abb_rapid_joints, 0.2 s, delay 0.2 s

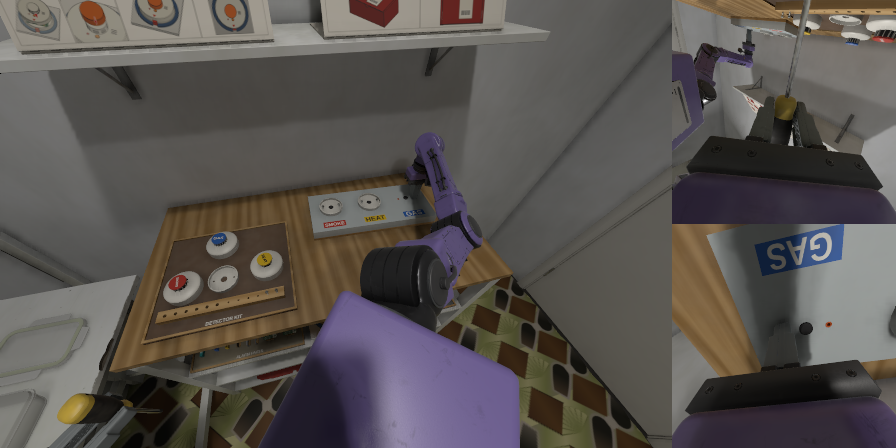R joints 142 126 72 63 -85 -123 33, 123 -799 57, 0 -1 -100, 78 62 0, 0. L joints 79 73 76 122 14 -47 -103, 395 84 193, 0 -100 -5, 100 0 0, 28. Torso joints 804. Base. Head -62 49. Camera 85 -65 647, 30 -58 -75, -89 -46 0
T_ROB_R: MoveAbsJ [142.1,126.2,72.3,63.0,-85.3,-123.1,32.7], vmax, fine, tool0;
T_ROB_R: g_MoveTo 0.0;
T_ROB_L: MoveAbsJ [79.1,73.5,76.0,121.7,14.0,-47.3,-103.0], vmax, fine, tool0;
T_ROB_L: g_MoveTo 28.5;
Set_torso [804.1];
Set_base [0.0,0.0,0.0];
Set_head [-62.5,49.1];

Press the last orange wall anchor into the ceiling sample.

T_ROB_R: MoveAbsJ [137.4,128.1,75.7,74.6,-75.3,-133.0,44.0], vmax, fine, tool0;
T_ROB_L: MoveAbsJ [79.2,73.7,76.0,121.8,14.1,-47.6,-102.7], vmax, fine, tool0;
T_ROB_L: g_MoveTo 0.0;
Set_torso [803.0];
